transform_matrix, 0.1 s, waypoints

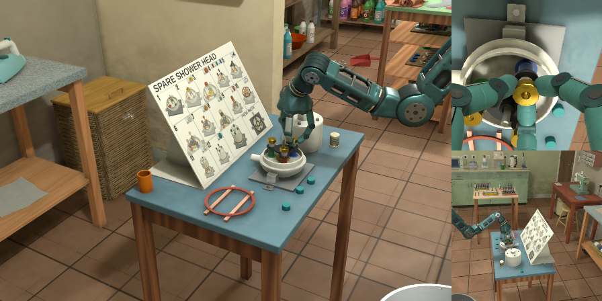R 547 -41 105, 0 0 -100, -71 71 0, 16, tips 0 -18 153, 15 8 151, -12 7 152. Base. Camera 480 1231 766, 18 -86 -48, -98 -19 -2
matrix: -0.709 -0.705 -0.001 0.547 -0.705 0.709 0.000 -0.041 0.001 0.001 -1.000 0.105; gripper: 0.016; thumb: 0.000 -0.018 0.153; index: 0.015 0.008 0.151; middle: -0.012 0.007 0.152
base: 0.000 0.000 0.000

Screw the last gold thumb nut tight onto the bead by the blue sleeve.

matrix: -0.786 -0.618 -0.005 0.548 -0.618 0.786 -0.002 -0.042 0.005 0.001 -1.000 0.105; gripper: 0.024; thumb: 0.000 0.014 0.133; index: -0.018 -0.012 0.124; middle: 0.021 -0.013 0.123
